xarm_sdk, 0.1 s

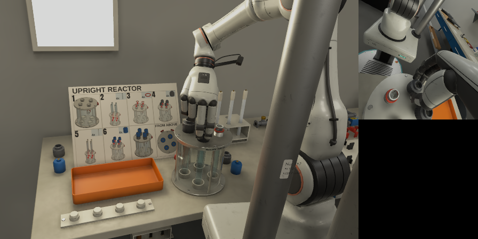R 398 147 225, 0 0 -100, -97 26 0, 35, tips 19 39 176, 33 95 178, 8 94 177, -15 60 79, -31 59 72. Base. Camera -405 374 642, 89 -16 -42, -15 -99 7
arm.set_servo_cartesian([397.8, 146.7, 225.4, 179.9, -0.2, -104.9])
arm.set_gripper_position(217)
arm.move_thumb(19.3, 38.6, 176.3)
arm.move_index(33.4, 95.1, 177.6)
arm.move_middle(8.0, 94.1, 177.4)
arm.move_ring(-14.6, 60.3, 79.3)
arm.move_little(-31.2, 59.4, 72.2)
base.move(0.0, 0.0, 0.0)

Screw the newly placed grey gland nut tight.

arm.set_servo_cartesian([398.0, 145.3, 223.8, 179.9, -0.2, -105.9])
arm.set_gripper_position(229)
arm.move_thumb(19.3, 37.6, 176.2)
arm.move_index(33.4, 97.1, 177.6)
arm.move_middle(8.0, 96.1, 177.4)
arm.move_ring(-14.9, 60.8, 78.9)
arm.move_little(-30.2, 59.0, 73.0)
